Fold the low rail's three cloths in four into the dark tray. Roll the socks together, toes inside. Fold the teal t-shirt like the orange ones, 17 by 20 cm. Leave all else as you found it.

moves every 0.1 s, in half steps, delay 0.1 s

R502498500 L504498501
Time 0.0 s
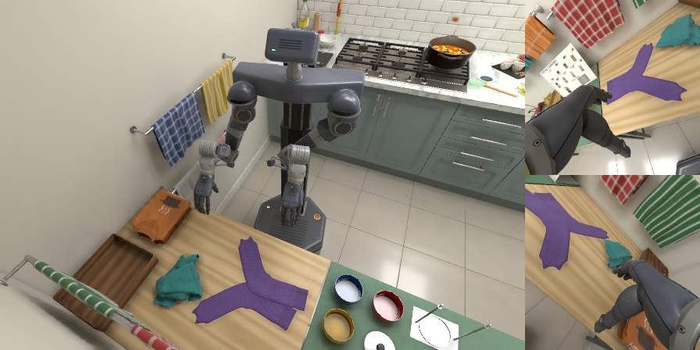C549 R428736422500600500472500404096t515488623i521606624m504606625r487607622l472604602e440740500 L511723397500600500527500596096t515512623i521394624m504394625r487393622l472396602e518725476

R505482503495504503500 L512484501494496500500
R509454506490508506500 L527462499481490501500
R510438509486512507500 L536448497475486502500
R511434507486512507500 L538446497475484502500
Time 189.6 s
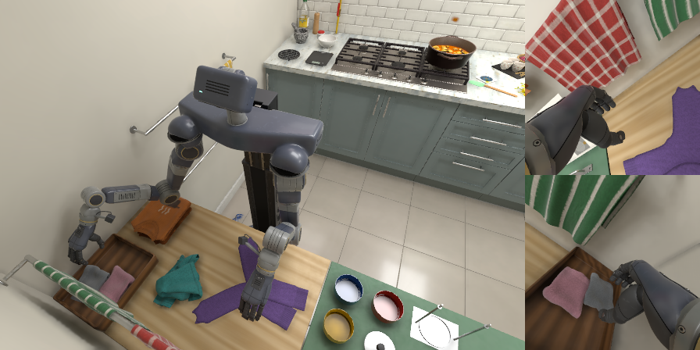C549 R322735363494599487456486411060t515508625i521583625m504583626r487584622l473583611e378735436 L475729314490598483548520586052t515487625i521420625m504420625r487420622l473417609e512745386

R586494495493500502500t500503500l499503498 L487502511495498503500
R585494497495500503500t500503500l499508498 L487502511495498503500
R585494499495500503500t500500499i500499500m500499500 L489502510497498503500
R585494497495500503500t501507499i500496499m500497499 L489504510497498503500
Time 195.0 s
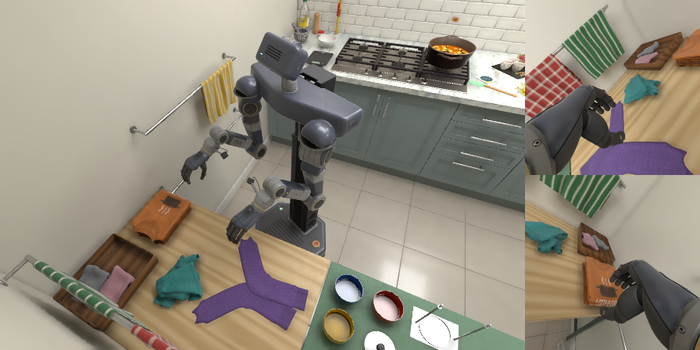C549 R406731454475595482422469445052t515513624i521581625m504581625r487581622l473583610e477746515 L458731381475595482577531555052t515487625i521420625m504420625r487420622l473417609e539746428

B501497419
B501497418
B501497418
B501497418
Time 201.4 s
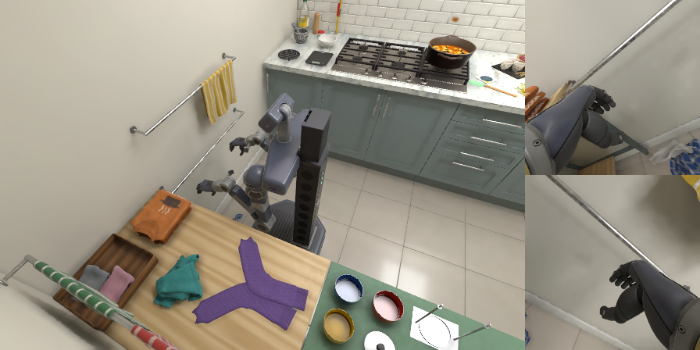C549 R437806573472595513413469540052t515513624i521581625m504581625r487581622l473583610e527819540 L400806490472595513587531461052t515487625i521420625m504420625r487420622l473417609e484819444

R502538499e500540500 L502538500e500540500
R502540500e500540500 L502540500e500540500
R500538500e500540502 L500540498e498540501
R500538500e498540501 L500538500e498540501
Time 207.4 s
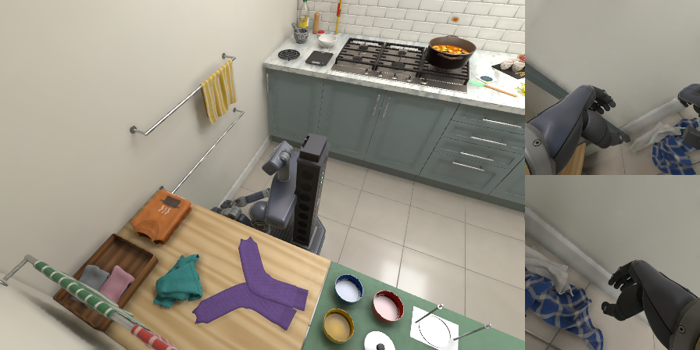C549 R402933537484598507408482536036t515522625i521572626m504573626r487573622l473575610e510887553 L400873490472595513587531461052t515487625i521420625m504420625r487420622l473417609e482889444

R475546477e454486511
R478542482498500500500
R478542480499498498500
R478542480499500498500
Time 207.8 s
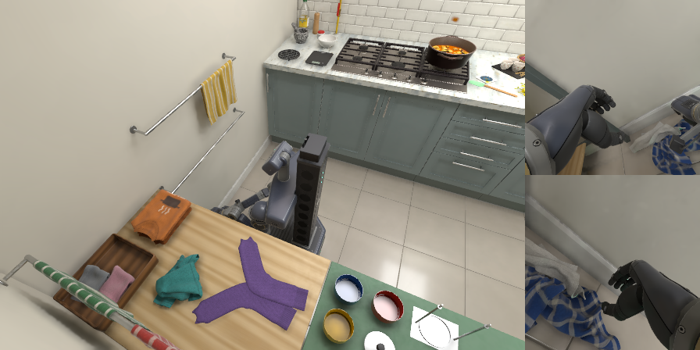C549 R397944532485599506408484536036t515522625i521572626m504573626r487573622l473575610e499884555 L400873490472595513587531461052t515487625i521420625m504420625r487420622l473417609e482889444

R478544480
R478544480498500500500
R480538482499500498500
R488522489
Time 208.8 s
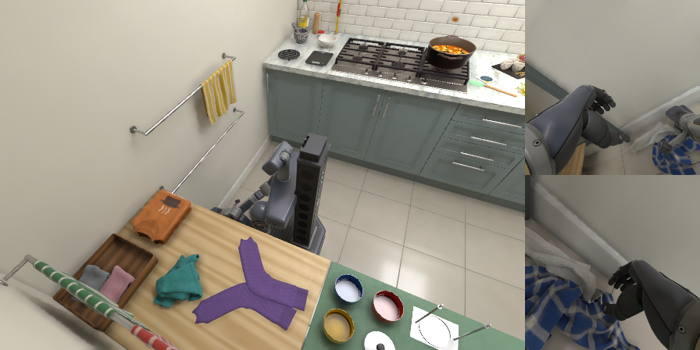C549 R391956527487599505408486536036t515522625i521572626m504573626r487573622l473575610e486879550 L400873490472595513587531461052t515487625i521420625m504420625r487420622l473417609e482889444

hold
hold
hold
R500508500501500502500
R498518501
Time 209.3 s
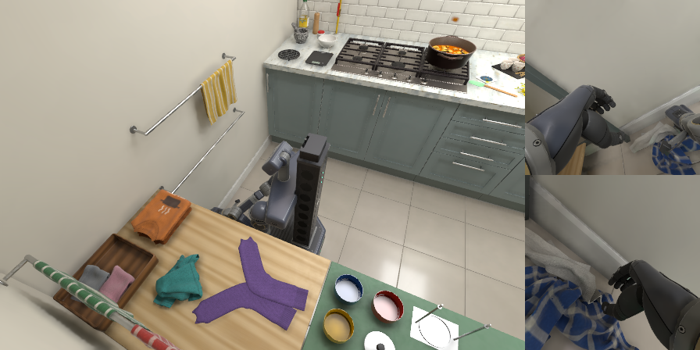C549 R391956527487599505408486536036t515522625i521572626m504573626r487573622l473575610e486878550 L400873490472595513587531461052t515487625i521420625m504420625r487420622l473417609e482889444

R498520501501498504500
R498518501
R498520501501500504500
R496520501
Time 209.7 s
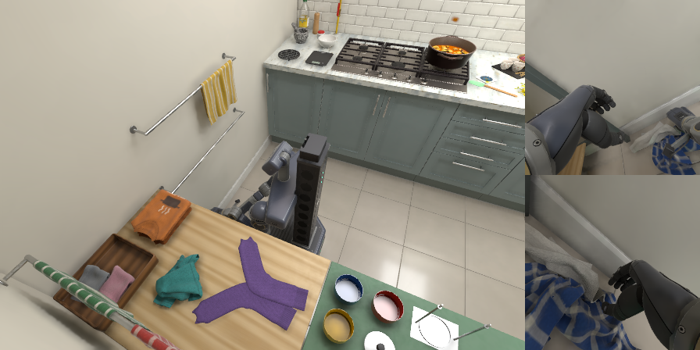C549 R390961527485599506408484535036t515522625i521572626m504573626r487573622l473575610e484878548 L400873490472595513587531461052t515487625i521420625m504420625r487420622l473417609e482889444

R498522501501500504500
R498520501501500504500
R498520500501500504500
R500518500
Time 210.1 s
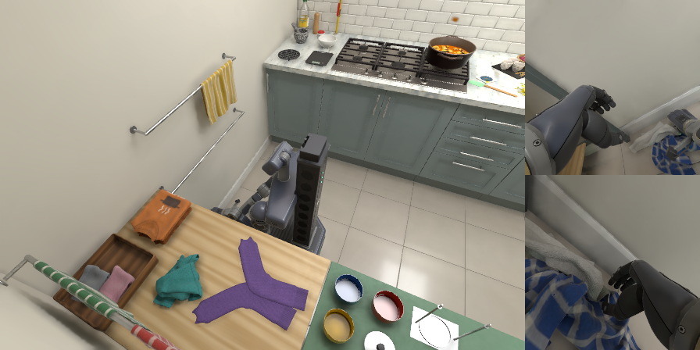C549 R389965527482598507408481535036t515522625i521572626m504573626r487573622l473575610e481876544 L400873490472595513587531461052t515487625i521420625m504420625r487420622l473417609e482889444

R500510502501500502500
hold
R500498500
hold
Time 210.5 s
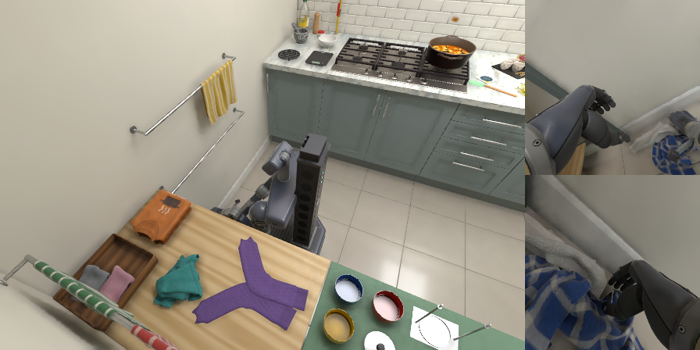C549 R389968527480598507409479535036t515522625i521572626m504573626r487573622l473575610e478874540 L400873490472595513587531461052t515487625i521420625m504420625r487420622l473417609e482889444

Rt500505500i500495500m500495500r500495500l500497500
Rt500506500i500494500m500494500r500494500
Ri500494500m500494500r500494500l500496500
Rt500505500i500494500m500494500r500494500l500496500
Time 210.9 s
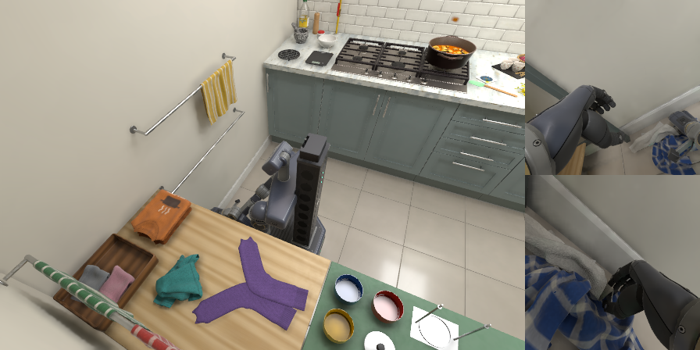C549 R389968527480598507409479535026t515526625i521567626m504568626r487568622l472572610e478874540 L400873490472595513587531461052t515487625i521420625m504420625r487420622l473417609e482889444

Rt500505500i500494500m500494500r500494500l500495500
Rt500505500i500493500m500494500r500494500l500495500
Rt500505500i500493500m500494500r500494499l500494500
Rt500505500i500493500m500494500r500494499l500494499
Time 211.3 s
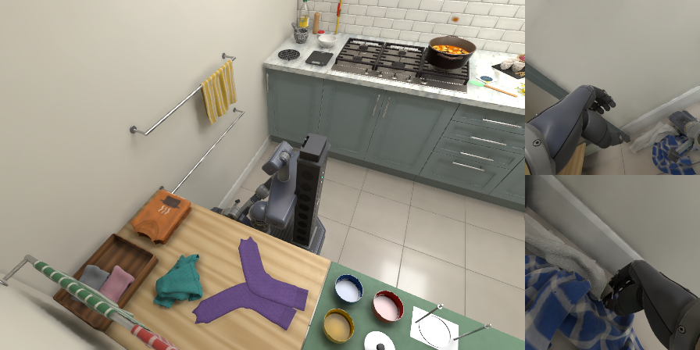C549 R389968527480598507409479535013t515532625i521559626m504561626r487561622l472566610e478874541 L400873490472595513587531461052t515487625i521420625m504420625r487420622l473417609e482889444

Rt500505500i500493500m500494500r500494500l500494499
Rt500505499i500493499m500494499r500495500l500494500
Rt499505500i500492498m500494499r500495500
Rt500506499m500494499r500495500l500495500
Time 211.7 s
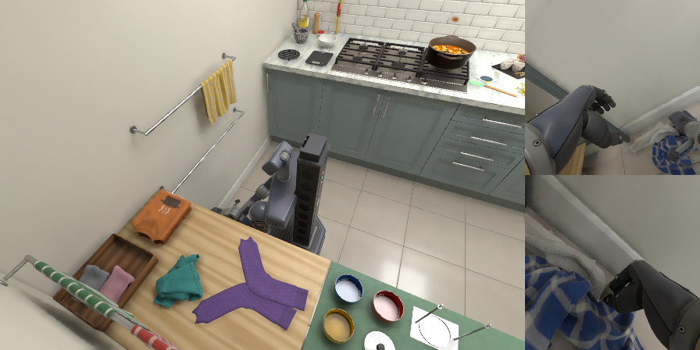C549 R389968527480598507409479535002t515536625i521553626m504554626r487554622l472558609e478874541 L400873490472595513587531461052t515487625i521420625m504420625r487420622l473417609e482889444

Rt500501499i500494498m500494499r500495500l500494500
Rt500508498m501497499r500495500l500492500
Rt501517495i499491497m501496497
Rt502525491i498487495m501494496
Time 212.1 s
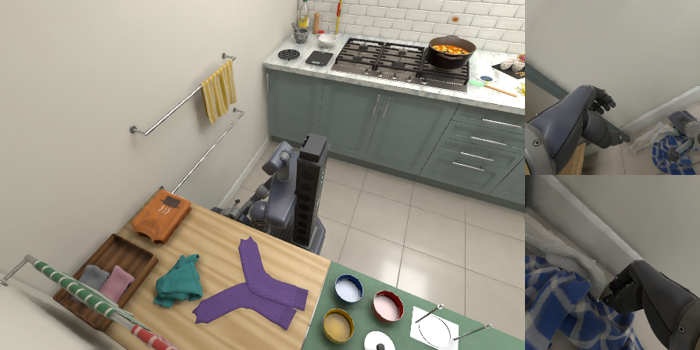C549 R389968527480598507409479535002t516535625i521551626m504552627r487548622l472550610e478874541 L400873490472595513587531461052t515487625i521420625m504420625r487420622l473417609e482889444

Rt502526490i498485494
hold
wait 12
R500490498
R501480496
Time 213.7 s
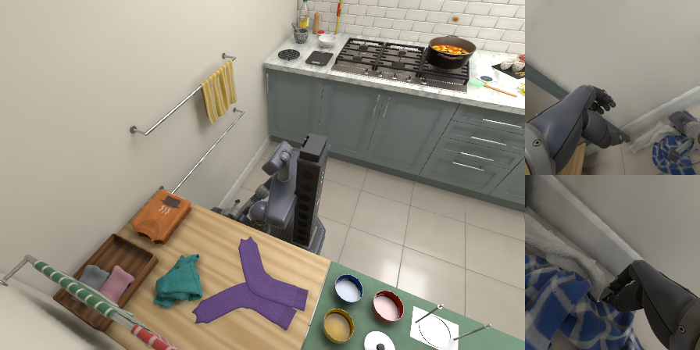C549 R389968527480598507409479535000t515537625i520551626m504552626r487547622l472548609e478874541 L400873490472595513587531461052t515487625i521420625m504420625r487420622l473417609e482889444

R503476497
R501476496
R503478495
R501476494500502500500
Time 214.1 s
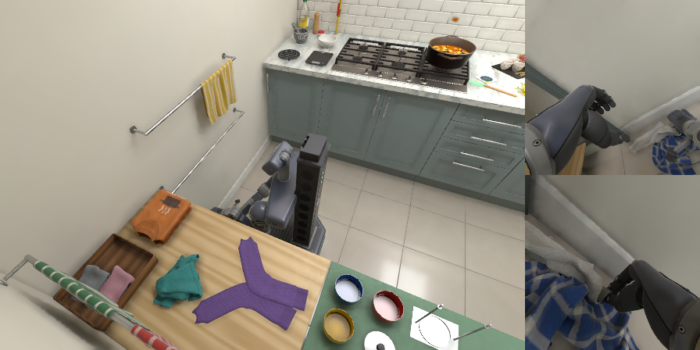C549 R389963526480598507409479535000t515537625i520551626m504552626r487547622l472548609e482877545 L400873490472595513587531461052t515487625i521420625m504420625r487420622l473417609e482889444

R501476496
R503476497
R501476496
R501476496
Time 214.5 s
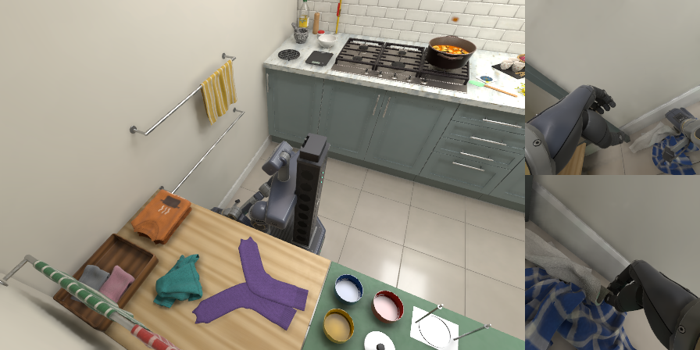C549 R390958525480598508409479536000t515537625i520551626m504552626r487547622l472548609e485878548 L400873490472595513587531461052t515487625i521420625m504420625r487420622l473417609e482889444

R503478495
R503480497
R500486498
hold
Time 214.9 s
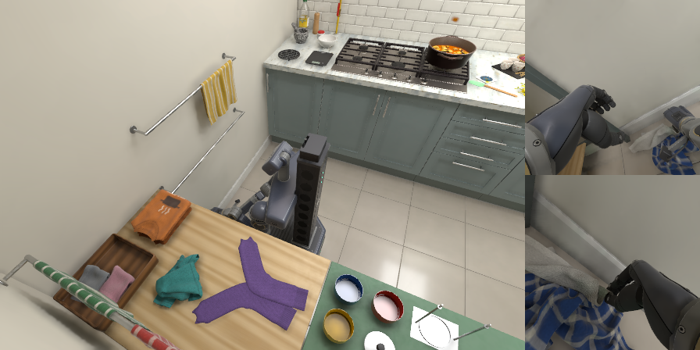C549 R390953525480598508409479536000t515537625i520551626m504552626r487547622l472548609e487879549 L400873490472595513587531461052t515487625i521420625m504420625r487420622l473417609e482889444

hold
hold
R503478505
R508456510
